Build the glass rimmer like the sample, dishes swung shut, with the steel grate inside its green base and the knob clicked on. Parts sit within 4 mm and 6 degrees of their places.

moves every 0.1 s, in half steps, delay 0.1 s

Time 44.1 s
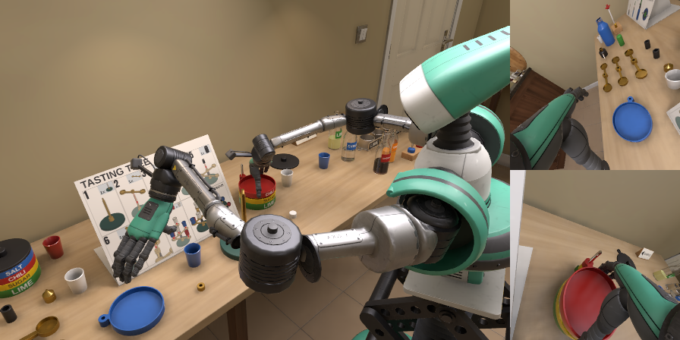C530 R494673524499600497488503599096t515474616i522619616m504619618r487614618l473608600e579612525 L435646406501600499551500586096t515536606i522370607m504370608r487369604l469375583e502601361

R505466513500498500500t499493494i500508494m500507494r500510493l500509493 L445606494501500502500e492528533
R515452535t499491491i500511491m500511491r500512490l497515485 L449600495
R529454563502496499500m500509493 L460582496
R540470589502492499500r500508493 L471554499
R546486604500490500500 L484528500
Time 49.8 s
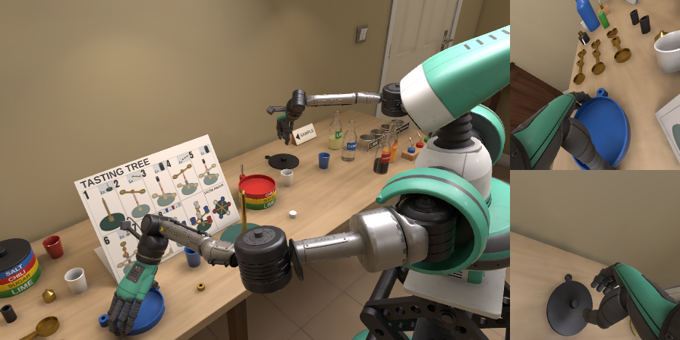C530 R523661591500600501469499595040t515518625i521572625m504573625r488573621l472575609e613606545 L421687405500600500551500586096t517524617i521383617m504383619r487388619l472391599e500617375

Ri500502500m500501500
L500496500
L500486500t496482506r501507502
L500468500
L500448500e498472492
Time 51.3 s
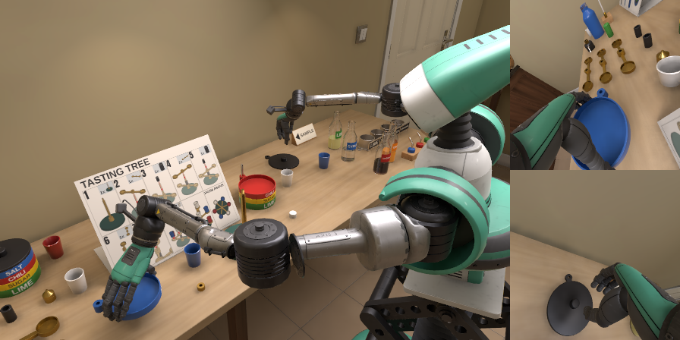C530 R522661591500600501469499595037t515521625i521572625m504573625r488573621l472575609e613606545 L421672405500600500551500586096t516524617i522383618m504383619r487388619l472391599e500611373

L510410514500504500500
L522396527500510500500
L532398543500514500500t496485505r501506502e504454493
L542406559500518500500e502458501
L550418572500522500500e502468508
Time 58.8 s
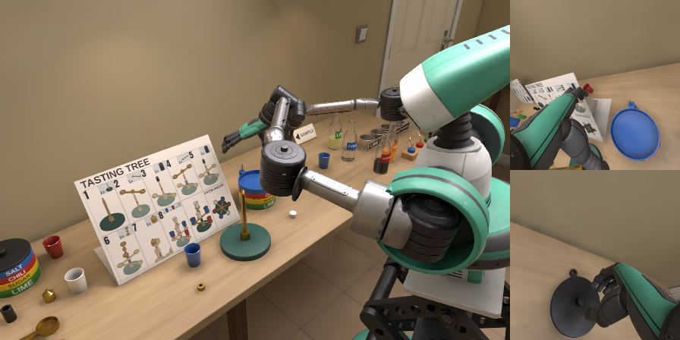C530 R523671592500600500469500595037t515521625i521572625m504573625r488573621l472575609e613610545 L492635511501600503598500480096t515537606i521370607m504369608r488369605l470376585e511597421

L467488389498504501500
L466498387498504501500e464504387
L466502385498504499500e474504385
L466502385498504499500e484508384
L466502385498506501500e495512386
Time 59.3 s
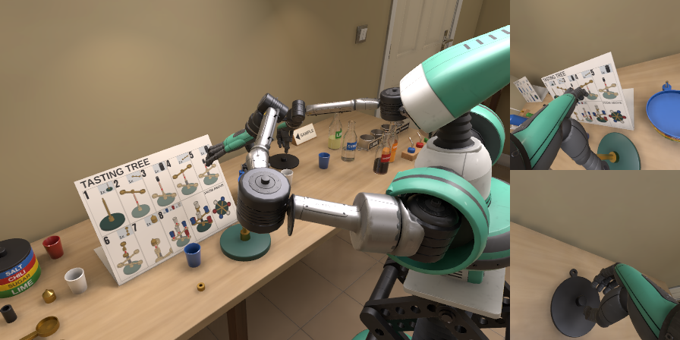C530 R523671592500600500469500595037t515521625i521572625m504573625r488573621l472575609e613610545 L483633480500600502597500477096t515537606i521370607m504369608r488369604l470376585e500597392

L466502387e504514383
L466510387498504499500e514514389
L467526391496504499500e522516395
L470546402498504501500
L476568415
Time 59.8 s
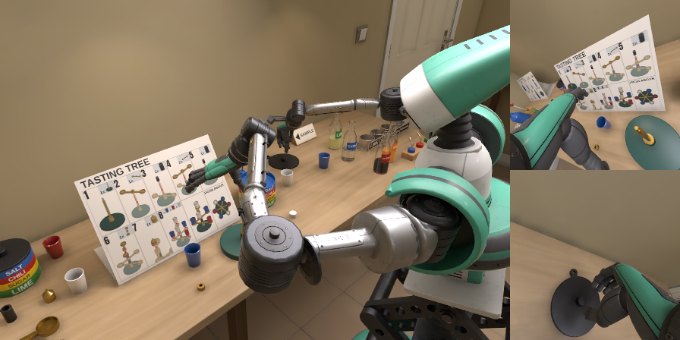C530 R523671591500600500469500595037t515521625i521572625m504573625r488573621l472575609e613610545 L474636450500600500596500473096t515537606i521370607m504369608r488369604l470376585e502601361

L482582441498502501500
L489586466
L496568485
L499542496
L500520500
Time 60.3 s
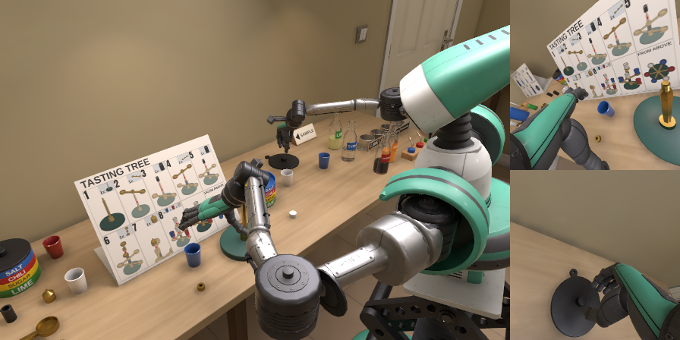C530 R523671592500600500469500595037t515521625i521572625m504573625r488573621l472575609e613610545 L471656438500600500596500471096t515537606i521370607m504369608r488369604l470376585e508608346

hold
hold
hold
R498512501
R498526501
R498540501
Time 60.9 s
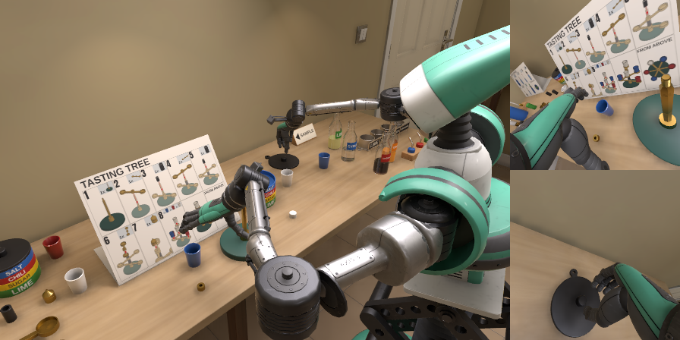C530 R523672592500600500469500595037t515521625i521572625m504573625r488573621l472575609e612610545 L471658438500600500596500471096t515537606i521370607m504369608r488369604l470376585e508609346

R498546501
R499540498
R500526500
R502512499
hold
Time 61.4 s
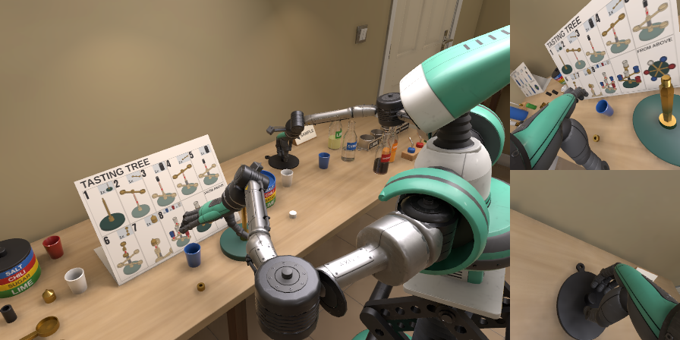C530 R522682592500600500469500595037t515521625i521572625m504573625r488573621l472575609e610614544 L471658438500600500596500471096t515537606i521370607m504369608r488369604l470376585e508609346

hold
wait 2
R500500500t500503500i500498500m500497500r500497500l500497500 Lt500497503i500503503m500503503r500503503l501503504
Rt500506500i500495500m500495500r500495500l500495500 Lt500492507i500509507m500509507r500508507l502508508
Rm500495500r500495500l500495500 Lt500488510i500512510m500513510r500512510l502511511
R500500500t500505500i500495500m500495500r500495500l500495500 Lt500490508i500512509m500513509r500512509l501512510
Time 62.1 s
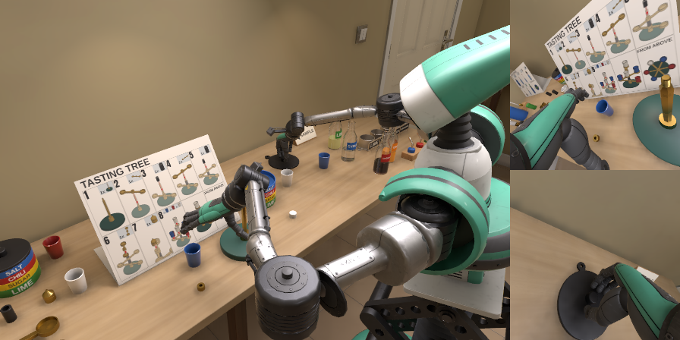C530 R522682591500600500469500595032t515524625i521570625m504570625r488570621l472573609e611615544 L471658438500600500596500471096t515533609i521374610m504373611r488373608l471380590e508609346

Rt500505500i500495500m500495500r500495500l500495500 Lt500493505i500512508m499512508r500512508l500511508
Rt500505500i500495500m500495500r500495500l500495500 Lt500495503i500513508m499512507r500512507l500509506
Rt500505500i500495500m500495500r500495500l500495500 Lt500496502i500512506m500512505r500512505l500509506
Rt500500499i500499500m500495500r500495500l501495500 Lt500495502i500513503m500512502r500512503l500507504
Rt500504499i500498500m500500499r500496500l501495500 Lt500493504i500511502m500511501r500510501l501506503
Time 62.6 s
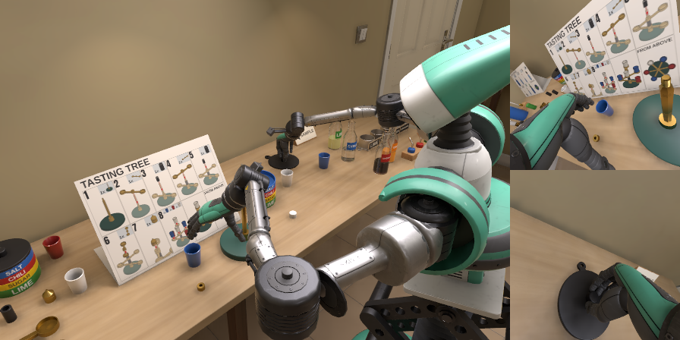C530 R522683591500600500469500595018t515530625i521563626m504563626r488562622l472565609e610615544 L471658438500600500596500471096t515520619i521394624m504393625r488393621l472398603e508609346

Rt501510498i500496499m500499499r500497500 Lt500492504i500509500m500512500r500512500l501508503
Rt501513496i500495498 Lt500490504i500511500m500512500r500511500l500511503
R500498500m500497499 Lt500487502i500512500m500512500r500512500l500512502
R500488500t500509498i500494499m501496499r500499500l500499500 Li500512500m500512500r500512500l499510500
R500472500i499493498 Lt500490500i500512500m500512500r500512500
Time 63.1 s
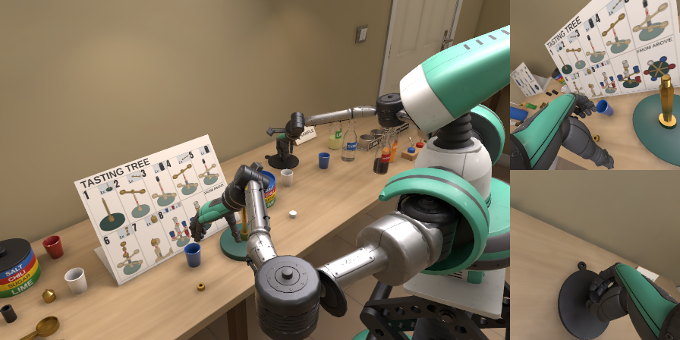C530 R522683591500600500469500595016t516532624i521564625m504563625r488558622l473560609e610615544 L471658438500600500596500471079t515507624i521413625m504413625r488411622l473415610e508609346

R500454500r500499500 Lt500489500i500512500m500512500r500512500l500507499
R502444499 Lt500488500i500505500m500505500r500505500l500504500
R499450498t501511496 Lt500488500i500504500m500504500r500505500l500503500
R499466498t501513496i500493498m500496498 Lt500488500
R500484500t501513496m500495498 Lt500493500i500501500m500501500l500501500
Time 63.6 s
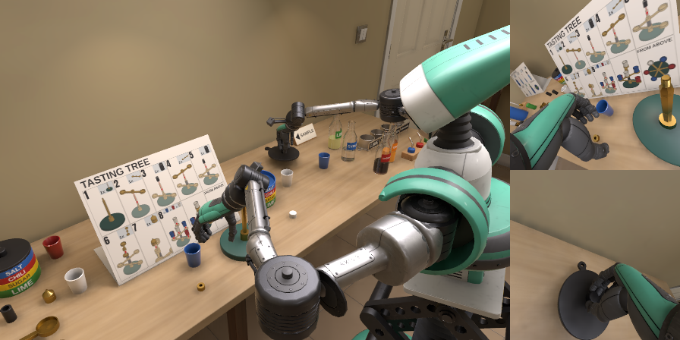C530 R522672591500600500469500595016t515531625i521563625m504563626r488557622l473559609e612611545 L471658438500600500596500471047t515489624i521427625m504427625r488426622l472425609e508609346

Ri500492498 Li500503500m500502500
Lt500498500i500501500m500501500
hold
R500496500 Lt501493499i500502499m500501499
R500484500 Lt500498500i500499500m500499500
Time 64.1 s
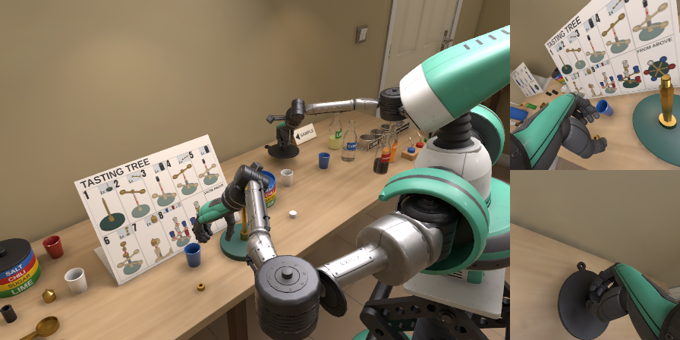C530 R522670591500600500469500595016t515532624i521563626m504563625r488557622l473559609e612610545 L471658438500600500596500471037t515481625i521429625m504429625r488428622l472426609e508609346

R499468496 Lt500498500m500499500
R495444483500502500500
R489426466500504500500
R482424441500506500500
R476434417500510500500
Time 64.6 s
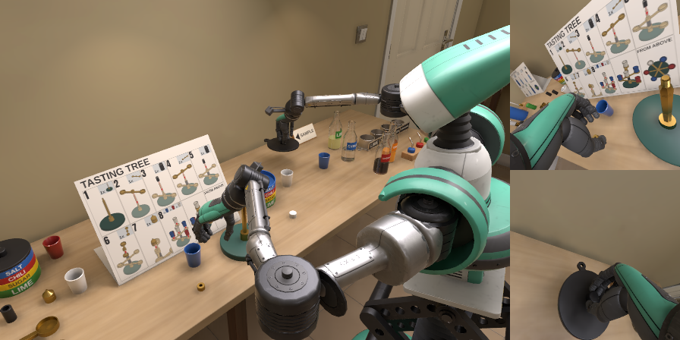C530 R521659588500600500470500595016t515532624i521563626m504563625r488557622l473559609e613606545 L471658439500600500596500471034t515478624i521429625m504429625r488428622l472426609e508609346

R470452402500512500500
R466468395500512500500e463476485
R465484391499512498500
R467490389499512498500
R467496389500512500500
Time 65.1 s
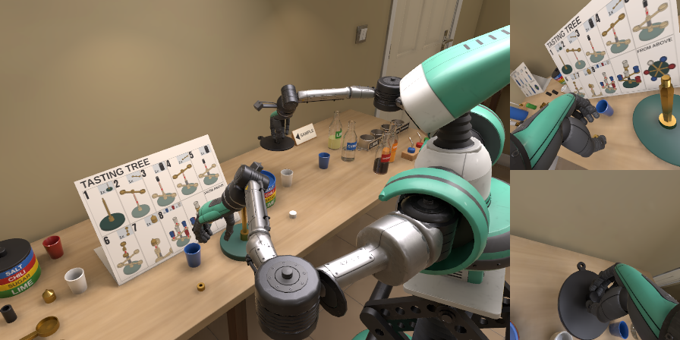C530 R513647562500600500480500598016t515532624i521563626m504563625r488557622l473559609e605600542 L471658438500600500596500471034t515478624i521429625m504429625r488428622l472426609e508609346

R467500391500512500500
R467504391500512500500
R467506391500512500500
R469510398500510500500
R473514414499510498500
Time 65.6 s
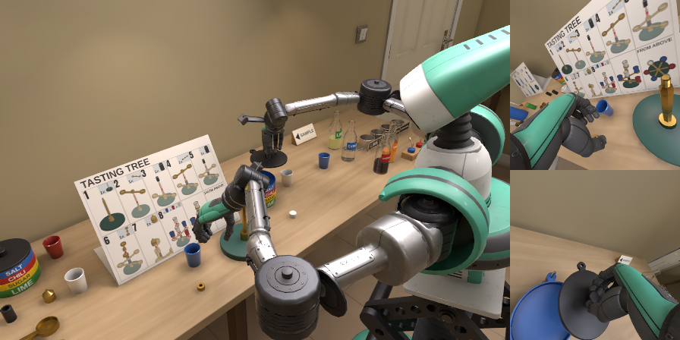C530 R505648532499600501492499600016t515532624i521563626m504563625r488557622l473559609e589599533 L471658438500600500596500471034t515478624i521429625m504429625r488428622l472426609e508609346

R483516442
R491516467500502500500
R497510488
hold
R500500500498500501500
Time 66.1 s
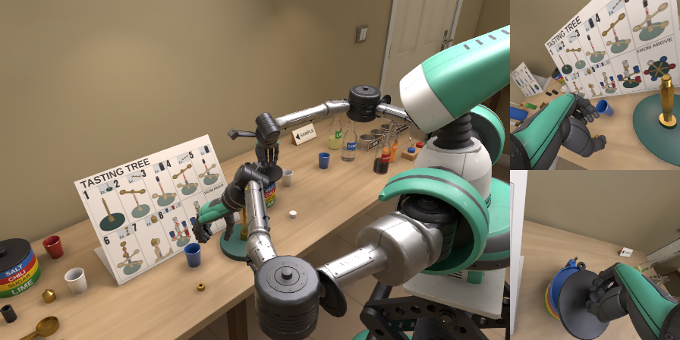C530 R500652518500600501497499600016t515532624i521563626m504563625r488557622l473559609e580601525 L471658438500600500596500471034t515478624i521429625m504429625r488428622l472426609e508609346

hold
R501498502
R492498510
R482498519
R477498523500502500500
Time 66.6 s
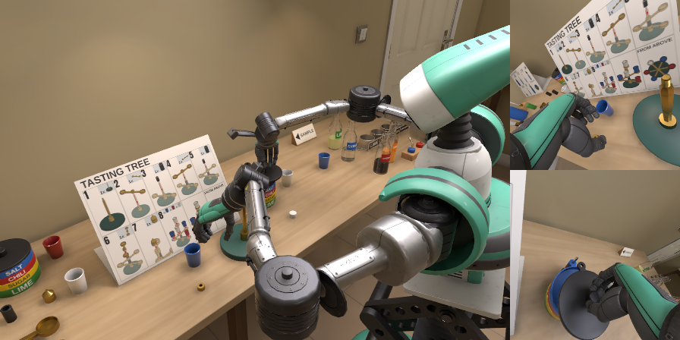C530 R499652519500600500497500600016t515532624i521563626m504563625r488557622l473559609e580601525 L471658438500600500596500471034t515478624i521429625m504429625r488428622l472426609e508609346

R479498522
R485498514
R494500508
R499504502501500502500
R500508500
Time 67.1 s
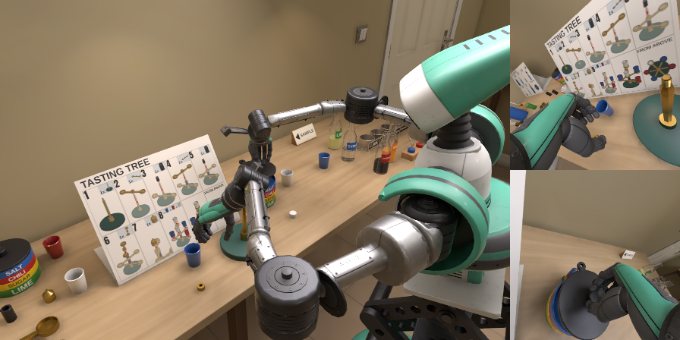C530 R495652523500600500498500600016t515532624i521563626m504563625r488557622l473559609e578602522 L470658438500600500596500471034t515478624i521429625m504429625r488428622l472426609e508609346

R500512500
R500514500
hold
hold
hold
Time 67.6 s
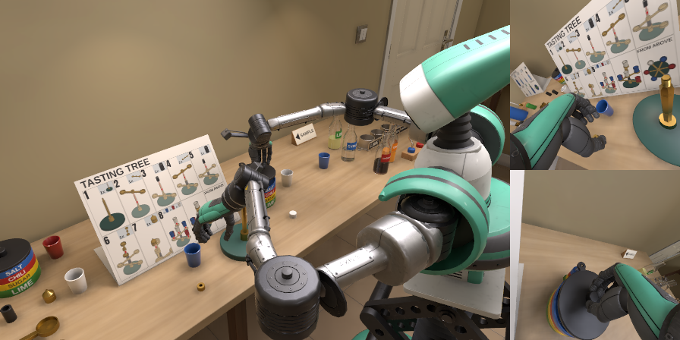C530 R495655523500600500498500600016t515532624i521563626m504563625r488557622l473559609e578603523 L471658438500600500596500471034t515478624i521429625m504429625r488428622l472426609e508609346

hold
R502518499
R502536499
R500532500
R500516500
hold
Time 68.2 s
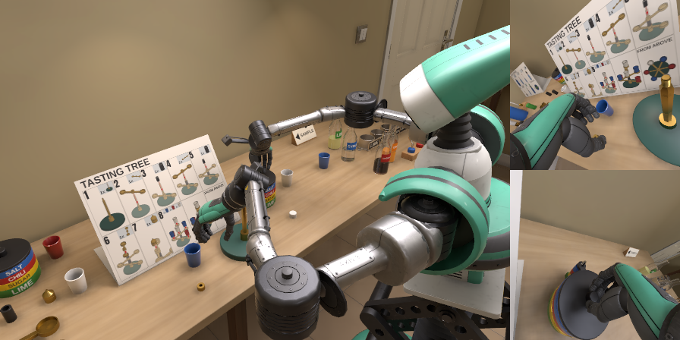C530 R495661523500600500498500600016t515532624i521563626m504563625r488557622l473559609e577605523 L471658438500600500596500471034t515478624i521429625m504429625r488428622l472426609e508609346

hold
hold
hold
Rt501506499i499496499m500497499 L493500489
Rt501500500i500500501m500499500 L481502474
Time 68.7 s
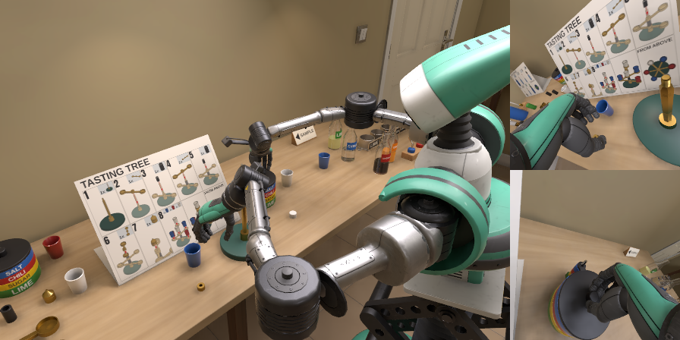C530 R495661523500600500498500600016t515532624i521563626m504563625r488557622l473559609e577606523 L470658438500600500596500471034t515478624i521429625m504429625r488428622l472426609e508609346

R500498500t500499500i500501500m500501500r500501500l500501500 L463512452
Rt500499500i500502500m500502500r500502500l500502500 L452526436
Rt500498500m500503500r500503500l500503500 L455548437
Rt500498500i500503500m500503500r500504500l500504500 L465566453
Rt500492500i500507500m500508500r500509500l499512500 L481560476
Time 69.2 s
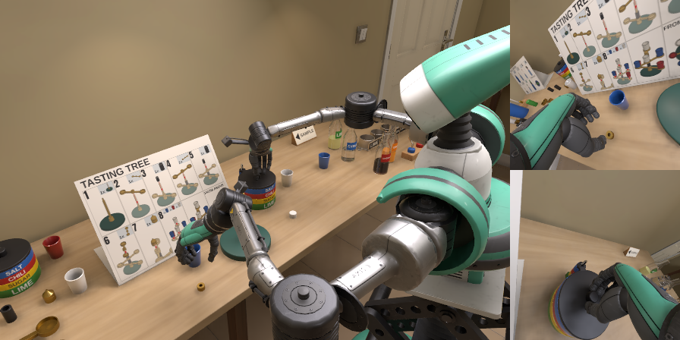C530 R495661523500600500498500600022t516529625i521565626m504565626r488559622l473561609e577606523 L460666425501600500596499471034t515478624i521429625m504429625r488428622l472426609e514610338

R501496502i500507500r500510500l500513500 L494540491
R501484502r500510500 L499518498
R507470502r500507500
R533462516
R564460533
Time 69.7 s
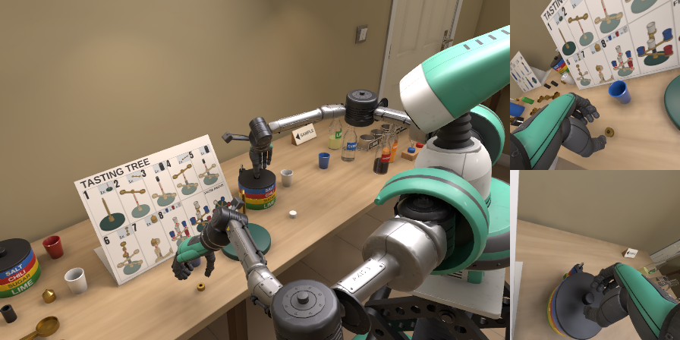C530 R496657524500600500497500600036t516522625i521573626m504573626r488573622l473575609e578604523 L459673422500600500596500471034t515478624i521429625m504429625r488428622l472426609e515612337

R593470546
R607482553
R614492557
R612496555
R607498553499500496500t499499500
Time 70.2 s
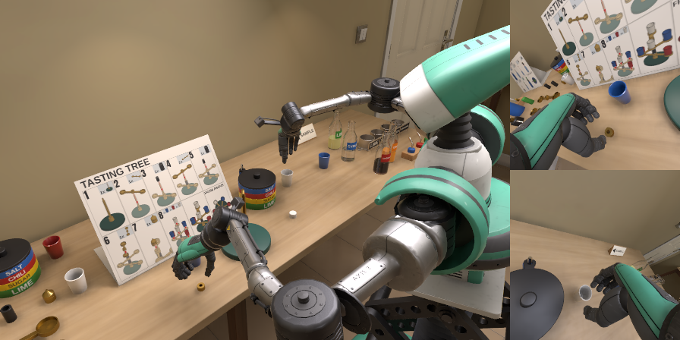C530 R522651538499600500497500600036t516521625i521573626m504573626r488574622l473575609e601600540 L459673423500600500596500471034t515478624i521429625m504429625r488428622l472426609e515612337

R597498547
R571498535
R545500523 L500500500
R521500511
hold
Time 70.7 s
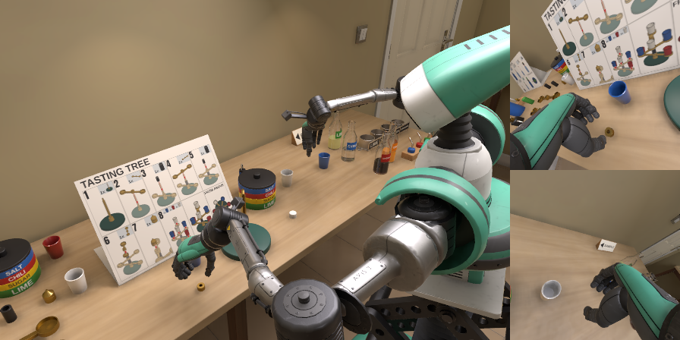C530 R542651547500600500497500600037t515521625i521573626m504573626r488574622l473575609e624601547 L459673423500600500596500471034t515478624i521429625m504429625r488428622l472426609e515612337

hold
hold
L502512499
L504528501500502500500
L504546501e495500505
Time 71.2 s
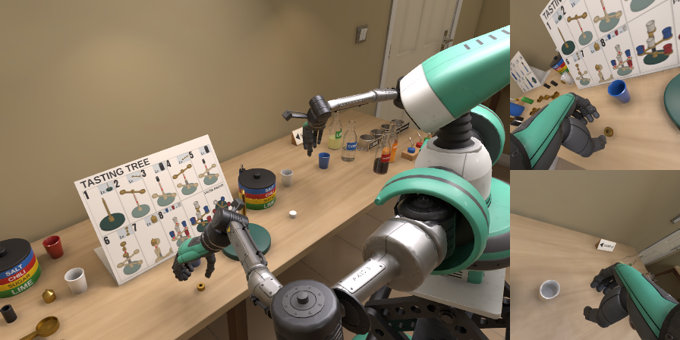C530 R542651547500600500497500600037t515521625i521573626m504573626r488574622l473575609e624601547 L459675423500600500596500471034t515478624i521429625m504429625r488428622l472426609e515612337

L502556499e494502508
L500546500e496510507
L502530499
L502514499501500502500
hold
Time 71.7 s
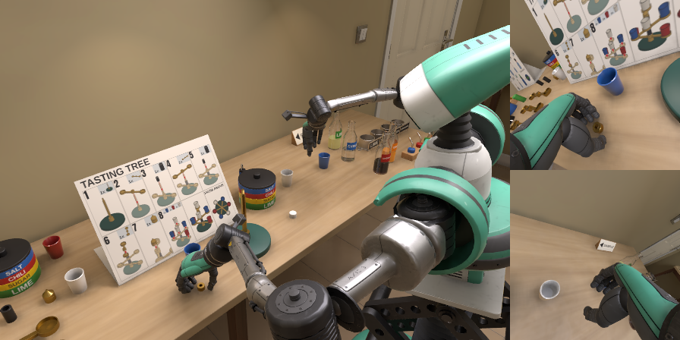C530 R542651547500600500497500600037t515521625i521573626m504573626r488574622l473575609e624601547 L459686423500600500596500470034t515478624i521429625m504429625r488428622l472426609e514614339

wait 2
L500500500t500496500i500505500m500505500r500505500l500505500
hold
Lt500495500i500505500m500505500r500505500l500505500
Lt500496500i500505500m500505500r500505500l500505500
Lt500496500i500505500m500505500r500505500l500505500
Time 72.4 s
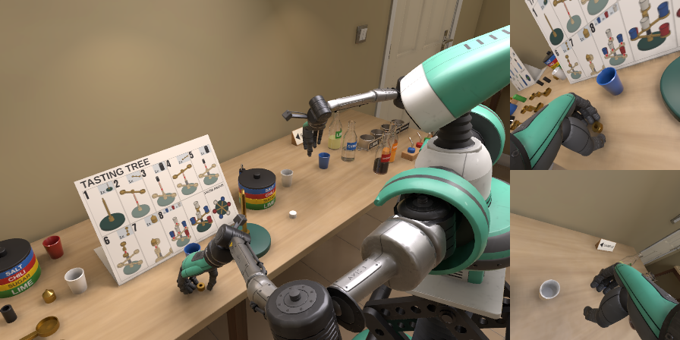C530 R542651547500600500497500600037t515521625i521573626m504573626r488574622l473575609e624601547 L459686423500600500596500470026t515475624i521433625m504434625r488433622l472431609e514614339

Lt500495500i500505500m500505500r500505500l500505500
Lt500495500i500505500m500505500r500505500l500506500
Lt500495500i500505500m500505500r500505500l500506500
Lt500499500i500506500m500505500r500506500l500506500
Lt500496499i500502499m500501499r500505500
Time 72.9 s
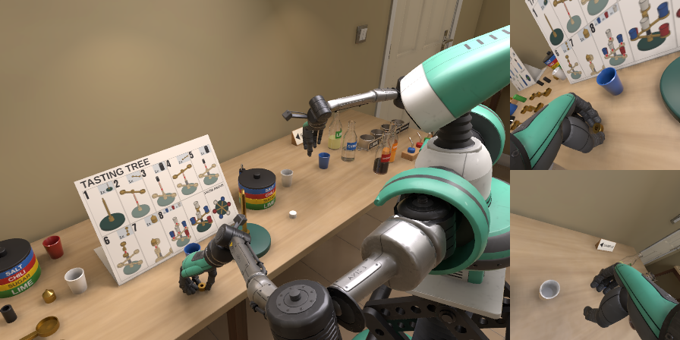C530 R542651547500600500497500600037t515521625i521573626m504573626r488574622l473575609e624601547 L459686423500600500596500470015t515471625i521441626m504441626r488441622l472440609e514614339

Lt501491497i500503498
L499498498t501486496i500504498m500501499
L499486498m500503499
L500466500t501490497l500501500
L501434502500506500500t500493498
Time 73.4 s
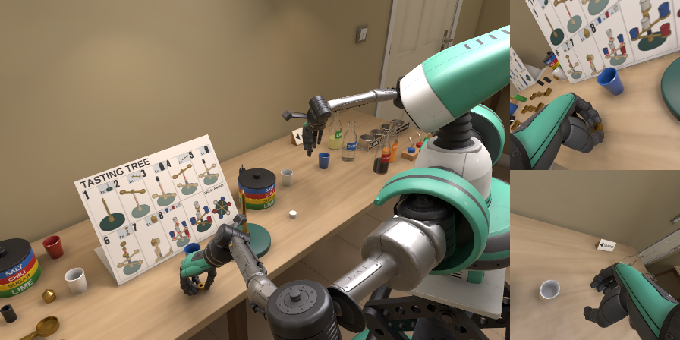C530 R542651547500600500497500600037t515521625i521573626m504573626r488574622l473575609e624601547 L459685423500600500596500470013t515468624i521441626m504440626r488446622l472444609e514613338

L501408502500512500500
L500396500500516500500
L502398499500516500500
L502424499500512500500
L500454500500508500500
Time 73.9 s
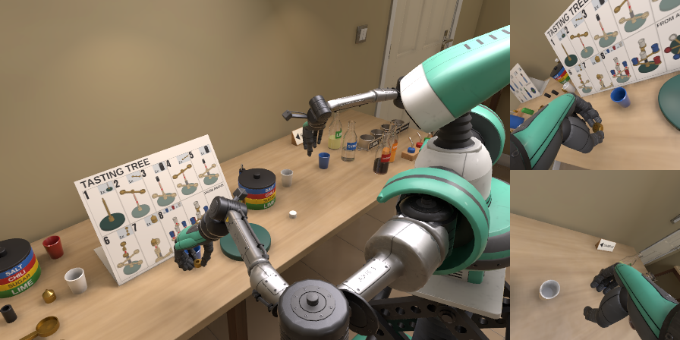C530 R542651547500600500497500600037t515521625i521573626m504573626r488574622l473575609e624601547 L459662423499600500592501461013t515469624i521441626m504440626r488446622l472445609e517609334

L498478501
hold
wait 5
L502500499
hold
L499500498
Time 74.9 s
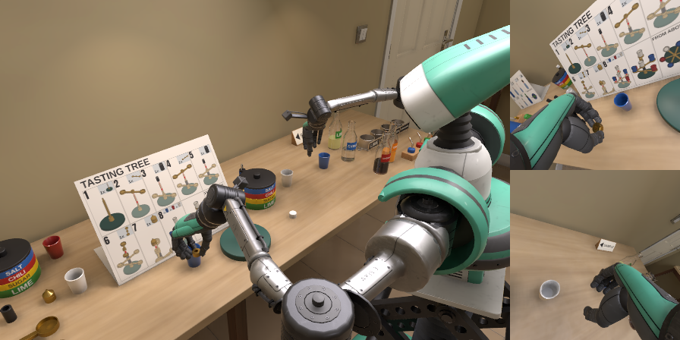C530 R542651547500600500497500600037t515521625i521573626m504573626r488574622l473575609e624601547 L459656423499600500590501457013t515469624i521441626m504440626r488446622l472445609e517608334

hold
L500500500 B500500499
Lt501493499i499505498m501505498 B500501490
B501502473
B501502456
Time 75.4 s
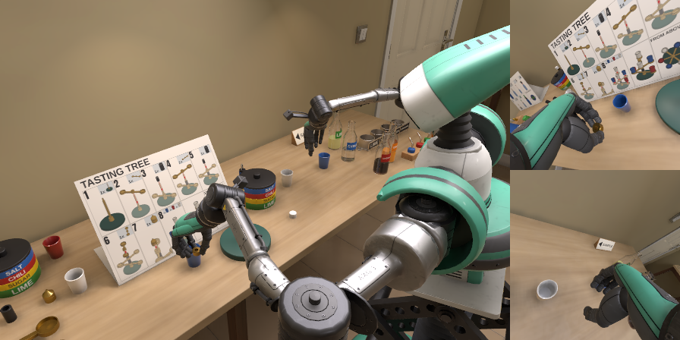C530 R544651549500600500500500600037t515521625i521573626m504573626r488574622l473575609e626601547 L459656426499600500590501455013t515469624i521442625m504441625r488446622l472445609e516608335

B501502444
B502503439
B502503442
B501503451
B501502466
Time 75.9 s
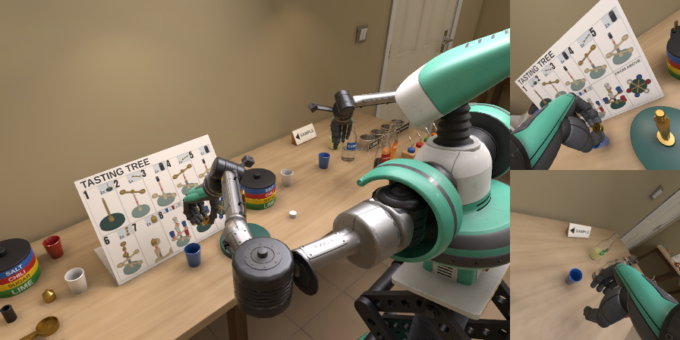C530 R571651560500600500520500598037t515521625i521573626m504573626r488574622l473575609e649601542 L462656458500600500578500438013t515470625i521442625m504441625r488446622l472445609e499608356

B501501484
hold
hold
hold
hold
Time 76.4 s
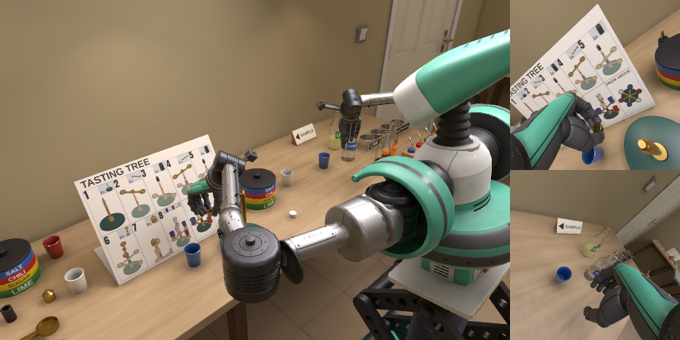C530 R577651561500600500525500597037t515521625i521573626m504573626r488574622l473575609e656601539 L463656464499600500576501434013t515470625i521442625m504441625r488446622l472445609e495608363

L500484500
L500464500
L501434502
L503408503
L507392517
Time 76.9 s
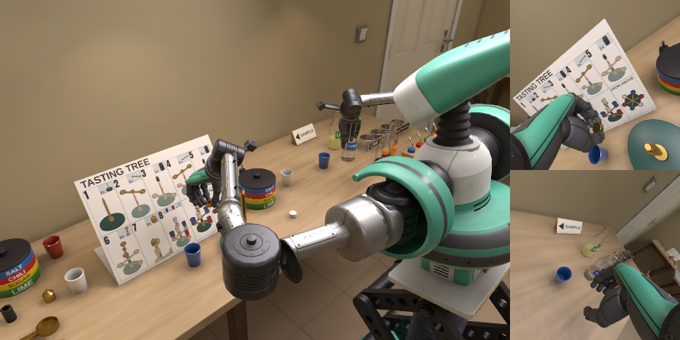C530 R577651561500600500525500597037t515521625i521573626m504573626r488574622l473575609e656601539 L463646464499600500576501435013t515470625i521442625m504441625r488446622l472445609e495607363

L509390535
L514404562
L518424586e476468597
L523452604e482468606
L526472613501500502500t501491497i500503499m500503498
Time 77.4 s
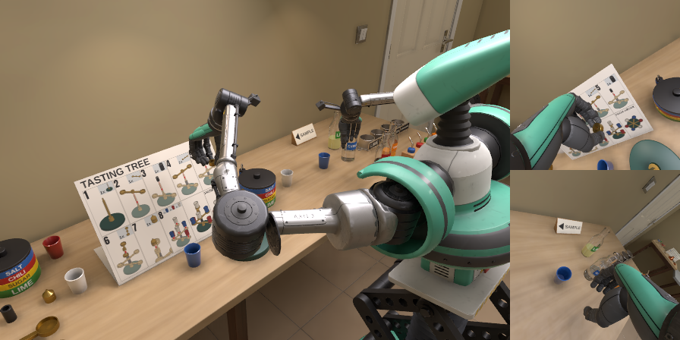C530 R577651561500600500525500597037t515521625i521573626m504573626r488574622l473575609e656601539 L467621480500600500576500435013t515470625i521442625m504441625r488446622l472445609e490601379

L527490617
L527498617t501489497i500504499
L527506617501500502500i500506498m500505498
L526514615t500489497e527488604
L525534609
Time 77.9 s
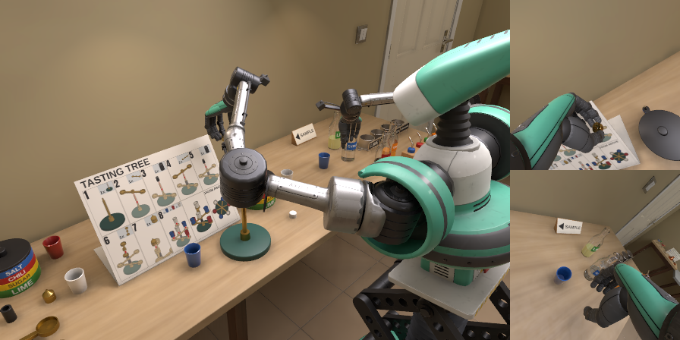C530 R577651561500600500525500597037t515521625i521573626m504573626r488574622l473575609e656601539 L474619512499600499575500434013t516469624i521441625m504440625r488446622l472445609e490596410

L522554600503500503500i499506498
L516586578
L508602556
L502610531
L501602510e497540505
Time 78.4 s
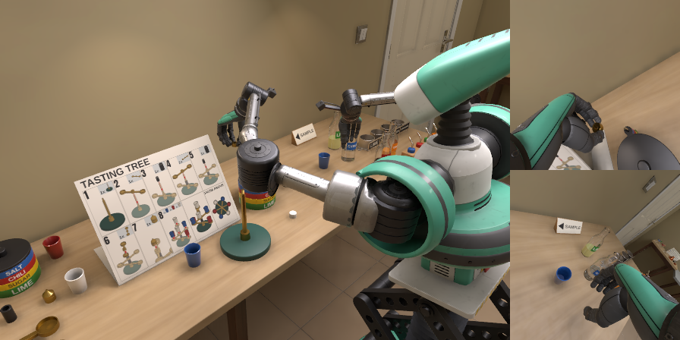C530 R577651562500600500525500597037t515521625i521573626m504573626r488574622l473575609e656601539 L478639533498600500575501434012t515469624i521441625m504441625r488446622l472445609e498601431

L500578500e495526495
L499546498
L499520498t500493498i500504499m500504498
hold
hold
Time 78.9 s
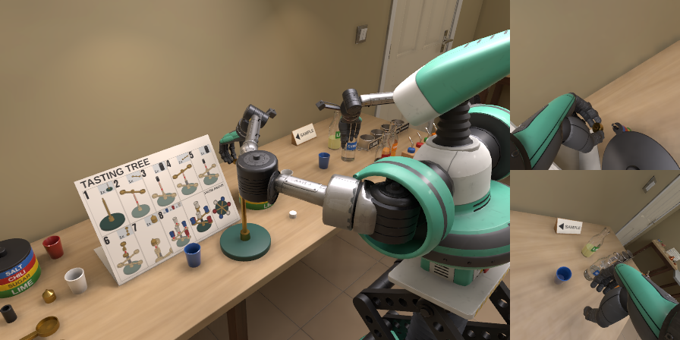C530 R577651561500600500525500597037t515521625i521573626m504573626r488574622l473575609e656601539 L478654534497600500575502434013t515469624i521441625m504441625r488446622l472445609e498608431

hold
L508502508
L517506516499500498500
L520508520499500496500
L520508520
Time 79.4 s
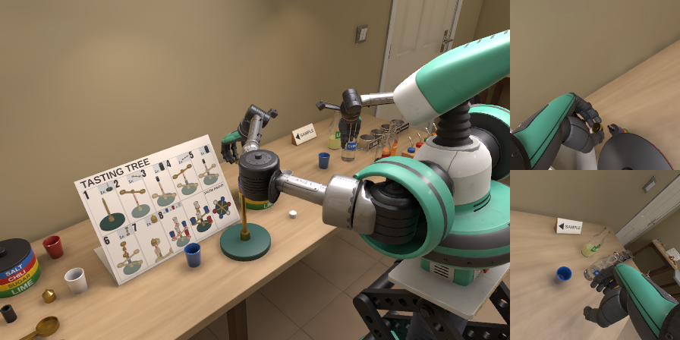C530 R577651561500600500525500597037t515521625i521573626m504573626r488574622l473575609e656601539 L481655536499600500575501434013t515469624i521441625m504441625r488446622l472445609e499608433

L514506513
L508504506
L501506502
L500508500
L500510500
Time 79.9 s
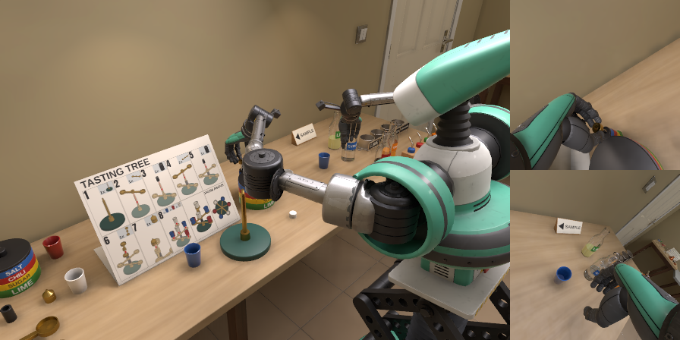C530 R577651561500600500525500597037t515521625i521573626m504573626r488574622l473575609e656601539 L483657539499600500575500434013t515469624i521441625m504441625r488446622l472445609e501609436

L500512500
L499518498
L501526498
L500524500
L500514500499500498500
